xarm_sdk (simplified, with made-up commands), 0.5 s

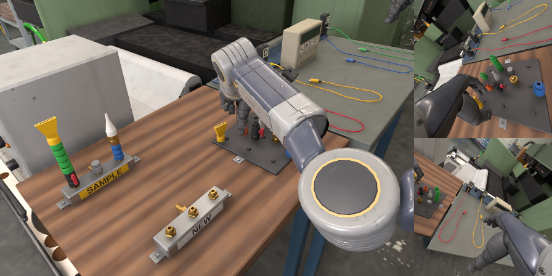R 493 -131 1160, 0 0 -100, 100 0 0, 96, tips 15 -12 123, 21 106 124, 4 106 125, -13 107 122, -28 104 102. L 643 253 964, 0 0 -100, -77 64 0, 39, tips 15 -20 124, 24 -73 125, 7 -74 125, -10 -40 66, -21 -39 60. Base. Camera 181 642 1369, 68 -42 -60, -56 -83 -5
right.set_servo_cartesian([493.5, -131.3, 1160.3, -179.9, 0.2, 90.0])
right.set_gripper_position(850)
right.move_thumb(15.0, -12.0, 123.1)
right.move_index(21.1, 105.7, 124.2)
right.move_middle(4.0, 106.3, 125.3)
right.move_ring(-12.5, 106.7, 121.6)
right.move_little(-28.1, 104.4, 102.2)
left.set_servo_cartesian([643.4, 253.2, 963.8, -179.8, 0.1, -129.7])
left.set_gripper_position(343)
left.move_thumb(14.9, -19.9, 124.2)
left.move_index(23.6, -73.4, 125.2)
left.move_middle(6.7, -73.8, 125.2)
left.move_ring(-9.8, -40.1, 66.3)
left.move_little(-21.3, -39.0, 60.0)
base.move(0.0, 0.0, 0.0)

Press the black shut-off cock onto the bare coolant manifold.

right.set_servo_cartesian([493.5, -131.3, 1160.3, -179.8, 0.2, 90.0])
left.set_servo_cartesian([643.9, 250.1, 965.4, -179.9, 0.0, -124.1])
left.move_thumb(15.1, -20.0, 124.3)
left.move_index(23.6, -73.1, 125.7)
left.move_middle(6.8, -74.7, 125.3)
left.move_ring(-10.6, -40.1, 66.3)
left.move_little(-21.0, -39.0, 60.4)
base.move(0.1, 0.0, 0.0)
